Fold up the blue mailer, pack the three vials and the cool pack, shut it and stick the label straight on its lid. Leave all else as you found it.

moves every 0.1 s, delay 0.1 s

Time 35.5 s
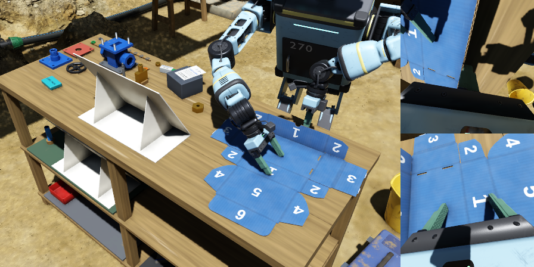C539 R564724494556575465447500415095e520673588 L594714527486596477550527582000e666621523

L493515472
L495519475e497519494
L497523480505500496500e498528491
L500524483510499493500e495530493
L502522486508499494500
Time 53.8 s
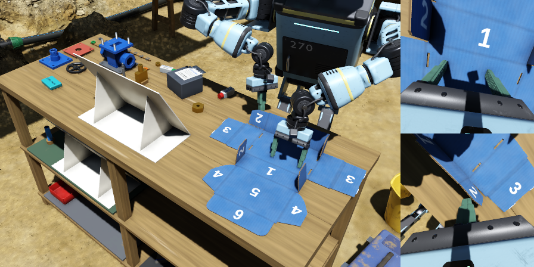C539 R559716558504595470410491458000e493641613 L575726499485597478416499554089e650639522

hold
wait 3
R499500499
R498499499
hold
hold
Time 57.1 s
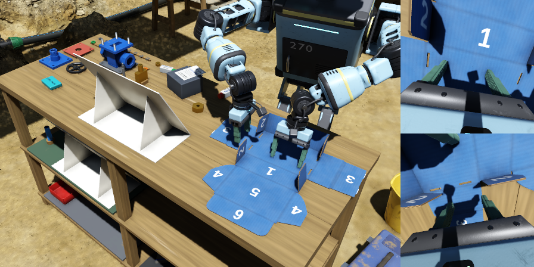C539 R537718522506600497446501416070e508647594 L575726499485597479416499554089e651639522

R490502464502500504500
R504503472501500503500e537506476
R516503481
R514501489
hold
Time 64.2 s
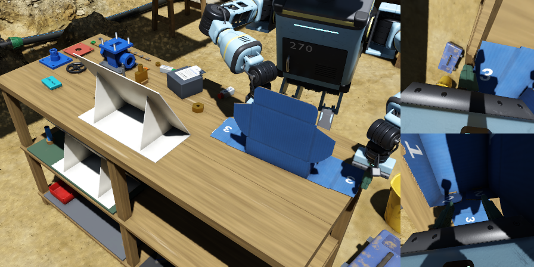C539 R550709526500600500448500414064e512640591 L634727471500600500417500555000e687644517

L492493503
R502517501 L492487504
L490480505
L487476507
L483476510
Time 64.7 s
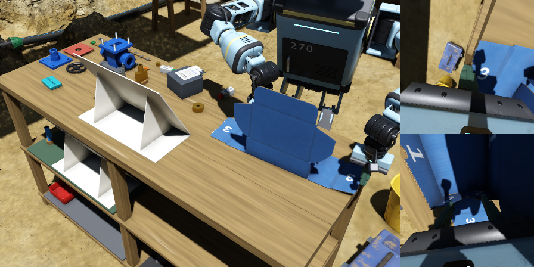C539 R551709525500600500448499414064e513640591 L632722472501600499416502555000e687641518

L483481509e496488502
R498516504 L499498498e502498501
R497516505 L517516486e508510499
L518530487501500501500e506516498
R497516504 L507533495501500501500e501518498
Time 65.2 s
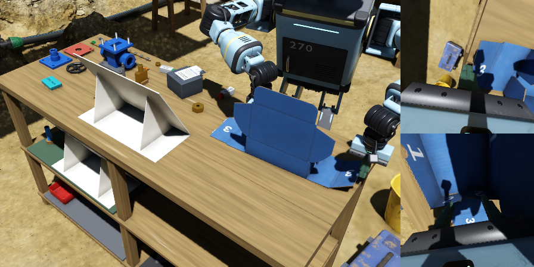C539 R550709525501600499449500414064e513640591 L631718472501600499417501555000e687639518

R497516504 L495519502502500503500e499510499
L488501507504500506500
L485484508505500507500
L483475511504500506500
L478475514
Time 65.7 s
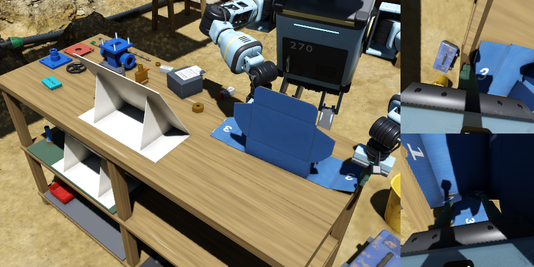C539 R550709525500600499449500414064e512640591 L631723473493600504417492555000e689643518

L475478516500500500512
L473476517496500500500
L473471517492500501530e497475504
L474471517492499504500e500477505
L474476517495499508525e504485504
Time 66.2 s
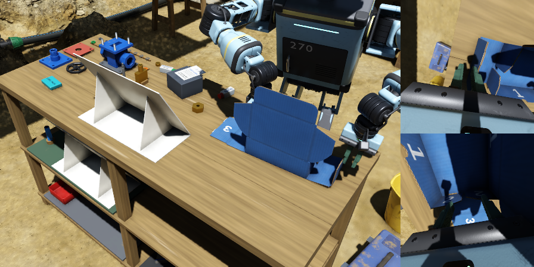C539 R550709525501600499449500414064e513640591 L619708481490600499417492555026e687634519

L474486517497499511500e506492503
L473493517498499512516
L472504518498498512500
L471510518498498513500
L474516514498499511500
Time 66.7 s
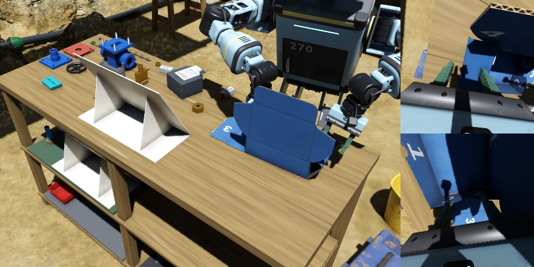C539 R550709525501600499449500414064e512640591 L604701490471595491418481554062e689630520

L479517509498499509494
L484517506497498506500e493504498
L490516504495498502487e491499499
L496515501492499499500e490496500
L500517499492499496486
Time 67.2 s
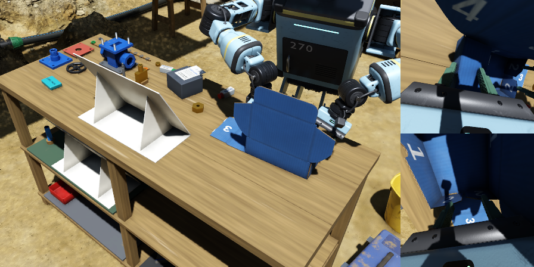C539 R550709525501600499449500414064e512640591 L594708495459589483420473553047e687632519

L502518498492499494500e490504498
L501518499492500494484e492511496
L502519497492500494500
L501520499493501495490
L502520496494501495490
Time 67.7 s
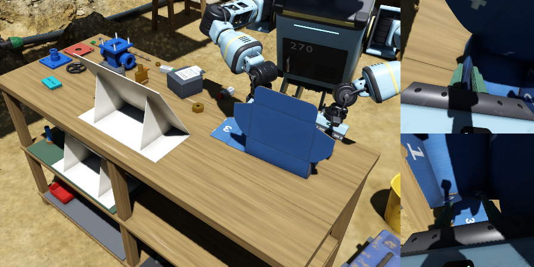C539 R550709526500600499449500414064e512640591 L597714494468589466417491555022e682633519

L502523495497500495491e491514497
L500521495500500496492e494514497
L499517496501500498488e496510498
Le498510498
L498514497
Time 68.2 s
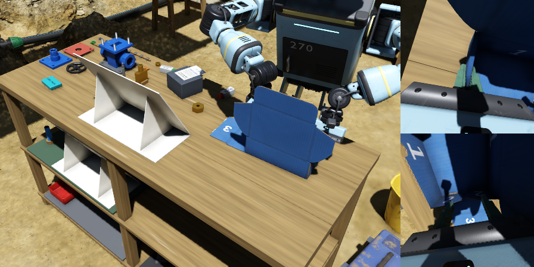C539 R550709526500600499449500414064e512640591 L598718493473588460417500555009e680636518

hold
hold
L498518497501500499507
L498521497
L498524497501500499507
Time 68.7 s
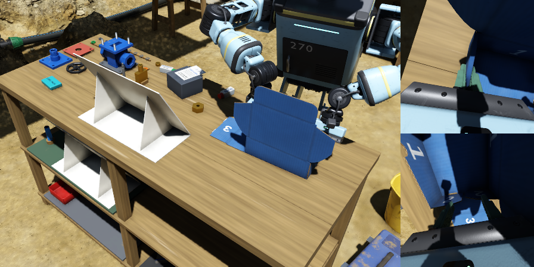C539 R550709526500600499449500414064e512640591 L597719493473588460417500555009e680636518

L499520498
L499518499
L500517499
L500519499e495508499
L500521499e494508499
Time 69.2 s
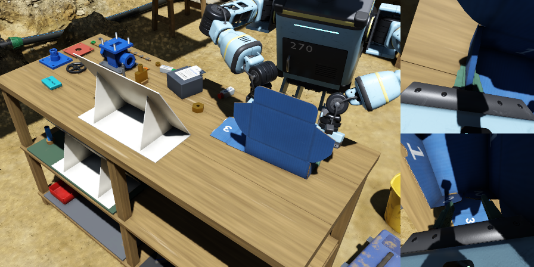C539 R550709526500600499449500414064e512640591 L597724492473588460417500555009e679640517

hold
hold
L499517498
hold
R498513503502501500481 L499517498499500501490
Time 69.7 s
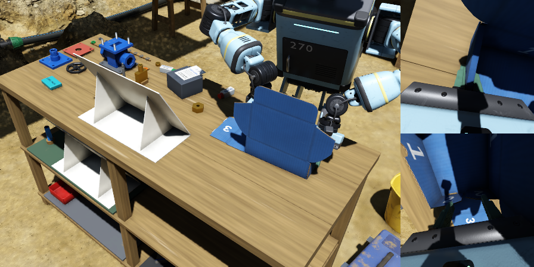C539 R550709526501600499449500414064e512640591 L597725492474589462417500555010e678639517

R495499509502507500500 L499515498
R490484515501514501467 L499513499
R484481516500523501500e486482517 L499512499
R481494517500529500480e484489519
R478503518500532500500e483496519
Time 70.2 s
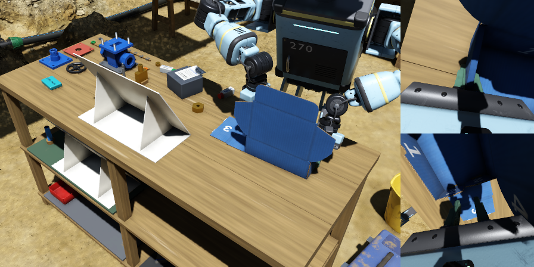C539 R545704533500600500428500431024e508636596 L597725493474589462417500555009e678639517

R477504517500533500483e484496519
R478505517501533500500e486497518
R478507516501532500500e487499517
R474511514500532501500e487500518
R471518514501533500500e486505519
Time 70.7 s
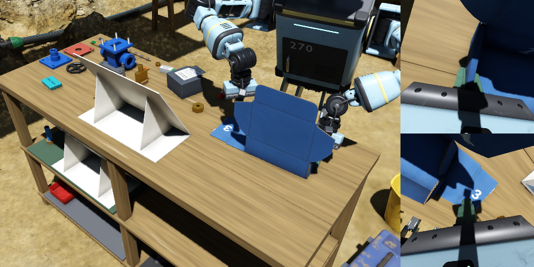C539 R533706542500600500401500485000e499634607 L597725493474589462417500556009e678639517

R470520512500533500500
R470522511500532500500
R470522511500532500500
R472521510500530500500e492508512
R482514506501519501500
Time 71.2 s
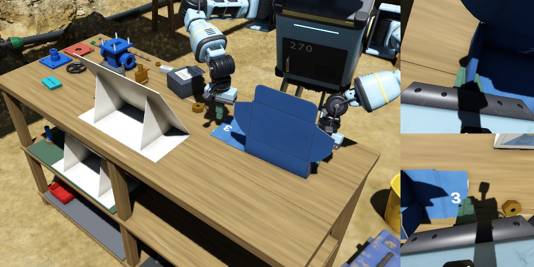C539 R517717549500600500411500546000e492638616 L597725493474589463417500556009e678639517

hold
hold
R500501499
R500503500
R501512502500501500500
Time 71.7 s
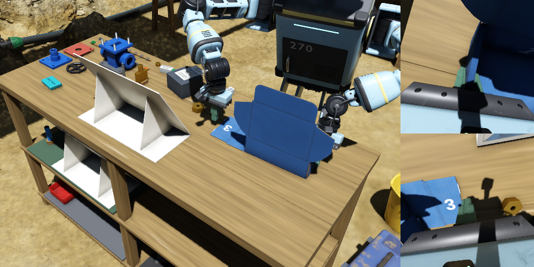C539 R514719550499600500416499555000e491639618 L597725493474589463417500556009e678639517

R502522503500502500500
R502521502
R502515499
R505507495 L498512499
R509501493 L497512500
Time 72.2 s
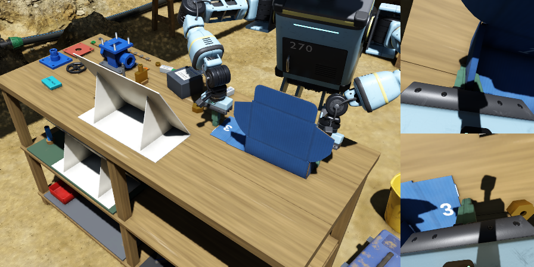C539 R515727551499600500418499557000e491643617 L597725493474589463417500556009e678639517

R508495493500500499500
R505488494e502493498
R508480492e503487498
R512476490
R515476488
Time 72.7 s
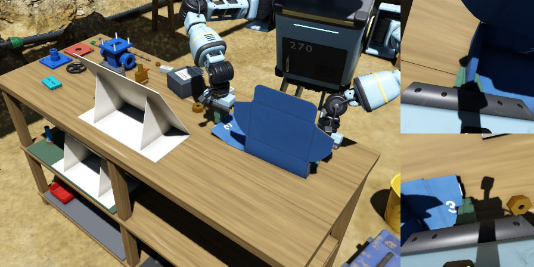C539 R517721549499600501418498557000e492640615 L597725493474589463417500556009e678639517

R515480488
R500497499 L499512498
R482516512 L500512497
R481530513 L501512497
R492533505e497513502
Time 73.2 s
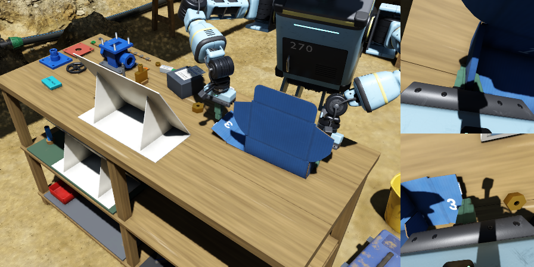C539 R516719550499600500418499557000e492638617 L597725493474589463417499556009e678639517

R504520496498500497500
R511501490496500494500
R513485489495500493500
R517474487495500494500
R522474484
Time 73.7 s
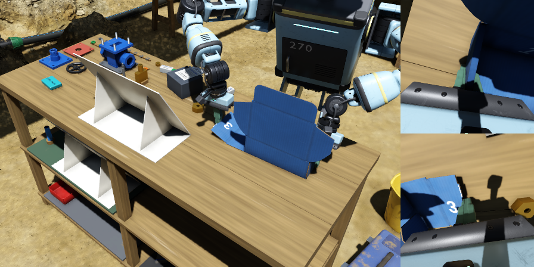C539 R518721548507600495418509557000e490642619 L597725493475589463417500556009e678639517

R525478482500499500512e511486483
R527477480499499504500
R526472480496500507528
R525470481493501505500
R525476482491501502525
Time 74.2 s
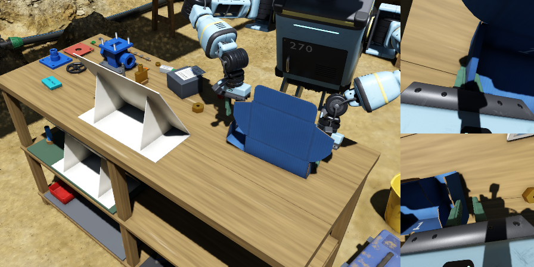C539 R531706539501599489418507556031e496634612 L597725493474589463417499556009e678639517

R525485481489500500500e507490494
R526494481488501498516e506494494
R527503480488501497500e506501491
R527512480488502497500e507505488
R522516480489502498500
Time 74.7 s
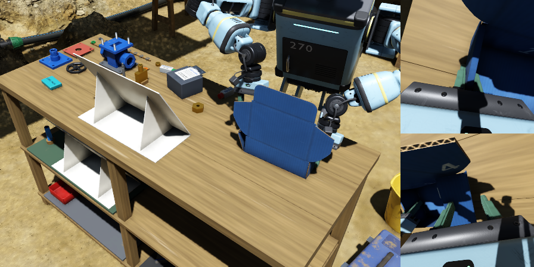C539 R546701530503595468419521555061e500629607 L597725493474589463417499556009e678639517

R516517483491501499494
R511517488493501501500
R506515492496502505488
R502516497499502508500
R499517500501501509486
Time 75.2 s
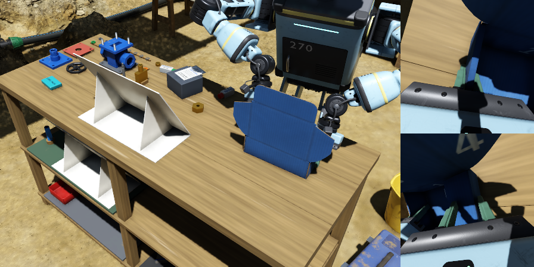C539 R553709524498590456420525555045e504633601 L597725493475589463417499555009e678639517

R497518501502500510500
R499518500502500510485
R496518501502500510500e513502487
R498519500502499508490e512504488
R496520501504500507488e509507490
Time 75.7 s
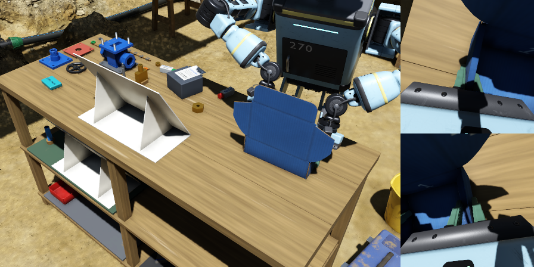C539 R550715525479588458418507556019e511632595 L597725493475589463417500555009e678639517

R495522500505500505491e509508490
R495521498504500502493
R496516497502500500495
R497513497501499499495
hold
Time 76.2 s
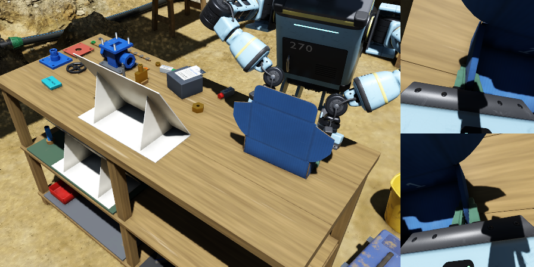C539 R549718526473588460418500557008e514633592 L597725493475589463417499555009e678639517

R497513497
hold
R497514497502500500507
R497517497
R497520497
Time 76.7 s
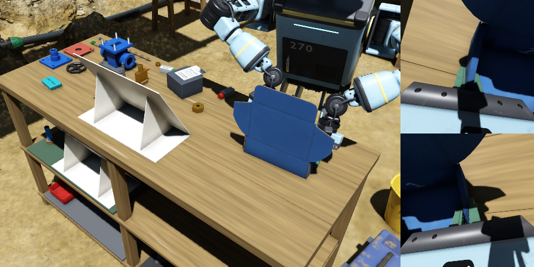C539 R549719526473588461418500557009e514633592 L597725493475589463417499555009e678640517

R498518498501499500507
R498519499
R499517499
R499516499
R499519499
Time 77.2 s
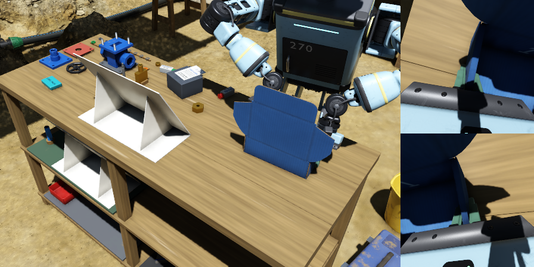C539 R549723525473588460418500557009e514637590 L597725493474589463417499555009e678639517

R499521499
R498520499
hold
hold
R498513498499499501510 L500509498498500501510
R498509498499499501522 L500506498498500501523
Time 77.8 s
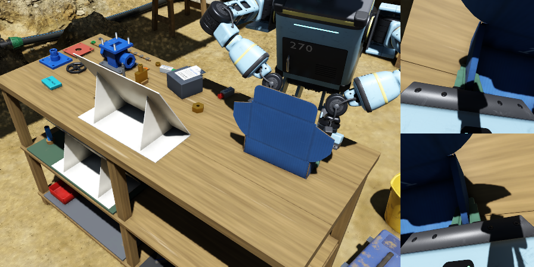C539 R549725526474589462418500557009e514638590 L597725493474589462417499555009e678640517

R497504498e502498499 L501504497
R497496498499500502500 L501497497
R497474498500502501500 L501475497499500500500
R497451499500504499506 L500451499500500499504e509471505
R494446507501505498500e497481508 L500444508502501497500e506466508
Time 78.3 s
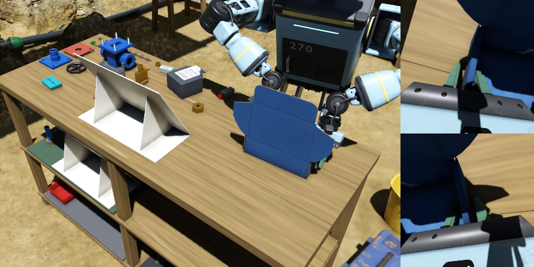C539 R549720525474589463418500557031e514634591 L597721492474589462417499556032e680637518

R488457517503505497518e487474522 L498455520504501496514e501473508
R475477530504506495500e479479531 L493475537507502494500e490481506
R464490539504509495511e470491540 L490490553510504492513e481486504
R456493536504510495500e468499543 L488496562511504491500e474489504
R450491528505509494500e471501543 L488499565511504491500e469492505
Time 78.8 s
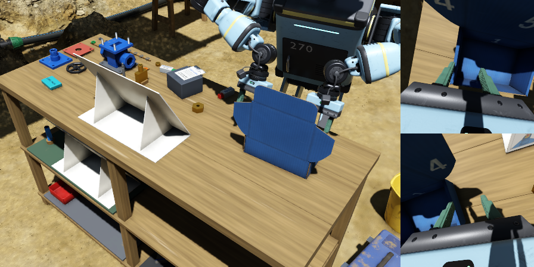C539 R539701537476592470426502567062e503623606 L594700508481594473419500559063e677623521

R446488519505509494500e476503540 L488500565511504491500e466494506
R444484512505510494500e482503535 L489500564511504491500e465496507
R442484511505510495500e486505529 L489500564511503491500
R442483510504510495500e489505525 L490499560510503492500
R442482509504509495500e492505518 L493499537507502495500
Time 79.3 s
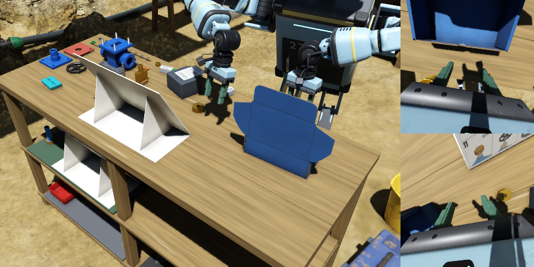C539 R509693547482597482439504579062e491624627 L587699543496600494424501565063e659620525

R442483509505509495500e495504511 L498500512
R443483509505510495500e498501505
R443483509505510495500e500501500
R442482509504509495500e501503493
R443483509504509495500e503504484
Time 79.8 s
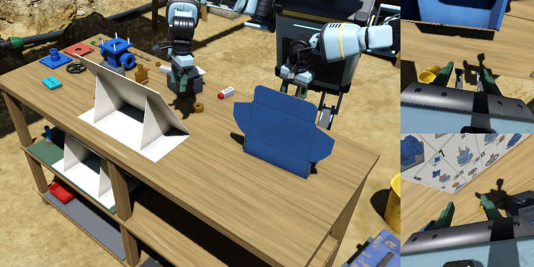C539 R477682552491599493455502589062e488626633 L585699553500600500425500566063e653620526

R453486508504508496500e505503480
R463488505503506497500e508501479
R467490504502506498500
R474492504502505498500
R487496502
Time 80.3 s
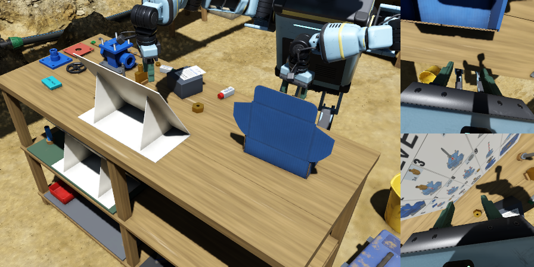C539 R452675556499600499467500595062e492628622 L585699553500600500425500566063e653620526

hold
hold
hold
hold
L500500501
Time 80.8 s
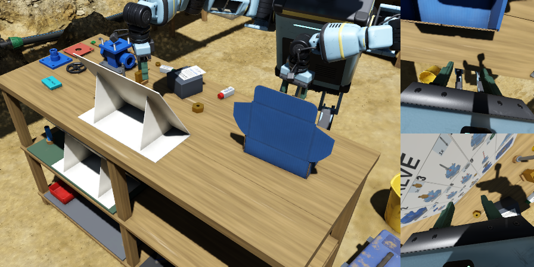C539 R449674556500600500469500595062e493629619 L585699553500600500425500566063e653620526

R500500501
L500500501
hold
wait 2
B499498499
B499494498
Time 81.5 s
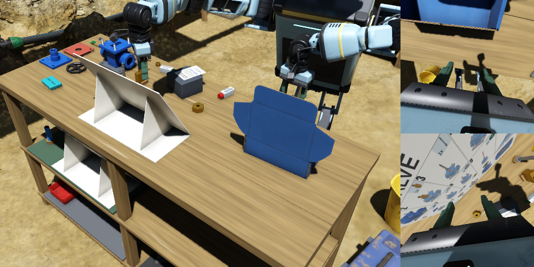C539 R449674557500600500469500595062e493628619 L585699553500600500425500566063e653620526

B498489497
B497484496
B496480495
B495476494
B495473493
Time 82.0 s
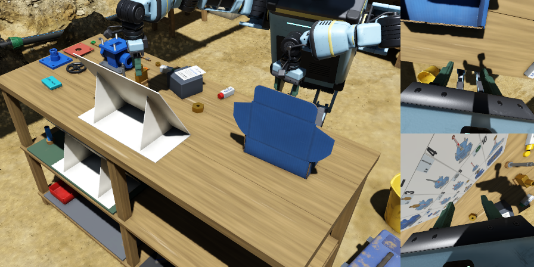C539 R441674564500600500471499596062e487628625 L578699559500600500426500567063e646620530

B494470492
B493468491
B493466490
B493464490
B493463490
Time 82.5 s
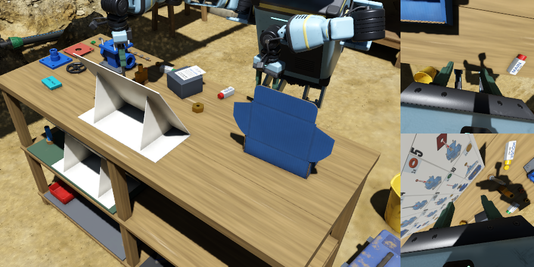C539 R425674582500600500474500597062e473629640 L561699572500600500428500570063e629620540

B493463490
B492464490
B492465490
B493466491
B494468491
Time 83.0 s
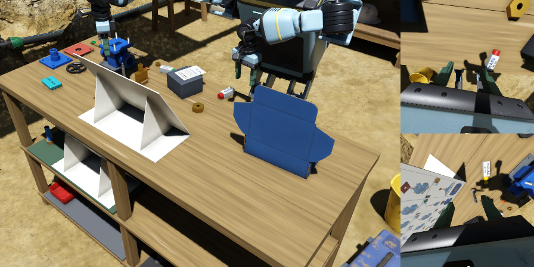C539 R407674602500600500478500597062e457629659 L542699587500600500431500572063e609620553

B495471492
B495474493
B495478494
B496482495
B497486496
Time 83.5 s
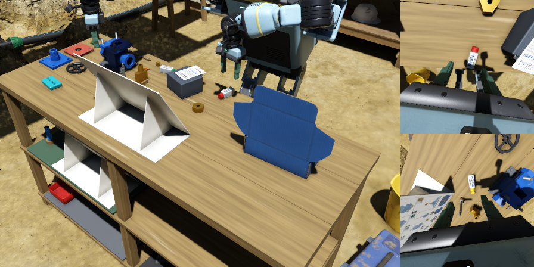C539 R394674618500600500480500598062e445629673 L529699599500600500433500574063e594620563

B498490497
B499495499
hold
hold
hold
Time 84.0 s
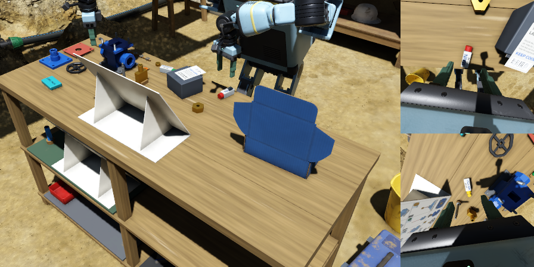C539 R391674621500600500481500598062e442629678 L526699601500600500433500575063e590620567

hold
hold
R502522501500500500497 L501520501500500500496
R504543501 L502539502500499500493
R503553502 L501546503
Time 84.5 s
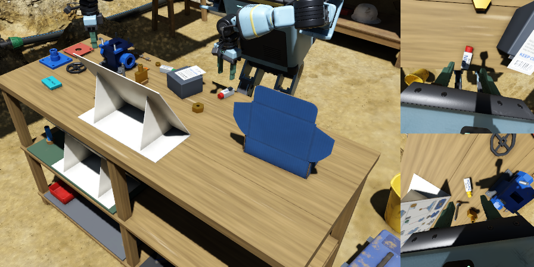C539 R392680621500600501481499598059e441630679 L526705602500600500433500574055e589622566

R503551502e493517511 L500543502500499500495e487519499
R505551502499499500500e494518508 L501539502
R505550502499499500496e495520506 L501531501
R504550502e497519503 L500517500
R504550502500500500495e498520500 L500505499
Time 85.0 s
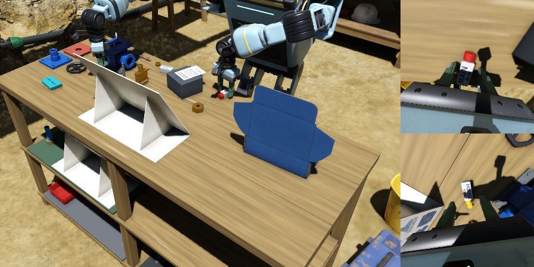C539 R394708622500600500480500598055e437640684 L526726603500600500432500573051e583633566

R503542501e499518497 L500500500
R501534501e500516495
R500519500
hold
hold
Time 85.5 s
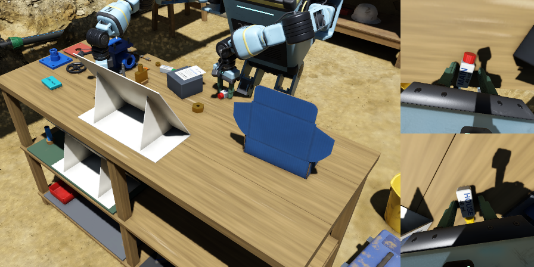C539 R394726622500600500480500598050e437649683 L526726602500600500432500573051e583634566

R500500500500500500474 L501500500500500500473
hold
hold
hold
hold
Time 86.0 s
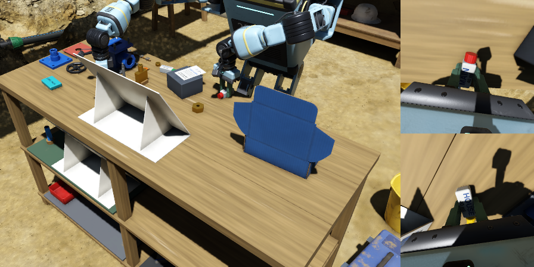C539 R394726622500600500480500598028e437649683 L527726602500600500432500573028e583634565

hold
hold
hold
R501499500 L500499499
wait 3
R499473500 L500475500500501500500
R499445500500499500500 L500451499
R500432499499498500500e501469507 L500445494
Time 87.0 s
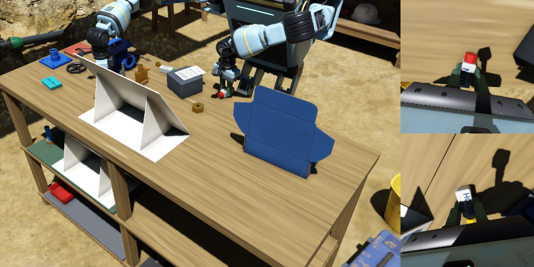C539 R395722622500600500480500598028e437647684 L526722602500600500433500574028e584632565

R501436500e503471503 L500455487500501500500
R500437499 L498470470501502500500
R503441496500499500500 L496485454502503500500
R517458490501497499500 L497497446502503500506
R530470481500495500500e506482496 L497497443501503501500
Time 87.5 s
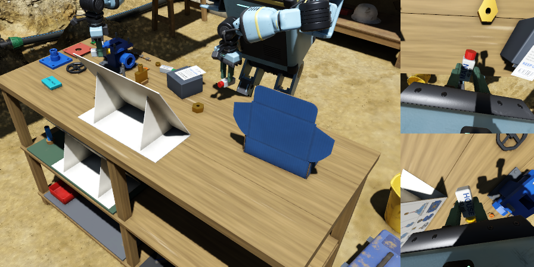C539 R395687622500600499478501598028e438632686 L526701590500600502435498576028e595624563

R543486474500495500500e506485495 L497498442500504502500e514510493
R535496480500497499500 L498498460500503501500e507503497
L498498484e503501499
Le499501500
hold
